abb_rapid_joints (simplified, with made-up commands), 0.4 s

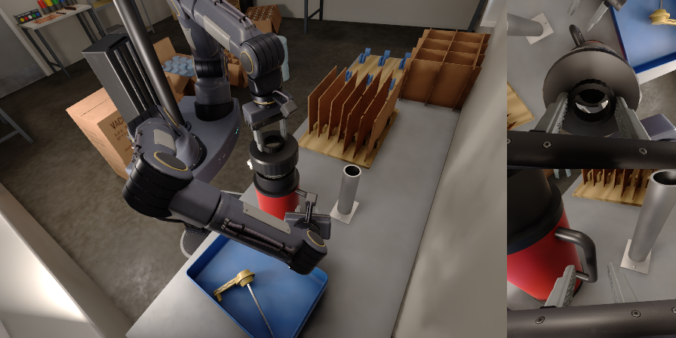R joints 43 58 26 76 8 69 -123, 497 -243 902, -8 82 -57, 100 10 0, 40. L joints -71 56 -37 69 16 76 169, 393 -175 1095, 0 0 -100, -76 -65 0, 58. Torso joints 573. Base. Camera 548 -658 1536, -29 62 -72, 95 28 -14
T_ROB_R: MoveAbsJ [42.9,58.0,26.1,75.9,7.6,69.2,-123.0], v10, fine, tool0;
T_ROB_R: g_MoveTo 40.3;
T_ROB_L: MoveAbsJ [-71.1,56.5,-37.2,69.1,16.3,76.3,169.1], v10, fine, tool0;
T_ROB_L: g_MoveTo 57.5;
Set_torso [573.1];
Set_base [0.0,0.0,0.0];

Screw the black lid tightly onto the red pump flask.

T_ROB_R: MoveAbsJ [41.5,60.2,26.0,78.2,7.3,64.5,-123.1], v100, fine, tool0;
T_ROB_L: MoveAbsJ [-71.0,58.7,-36.8,73.1,17.7,70.5,168.1], v100, fine, tool0;
T_ROB_L: g_MoveTo 47.7;
Set_torso [573.9];
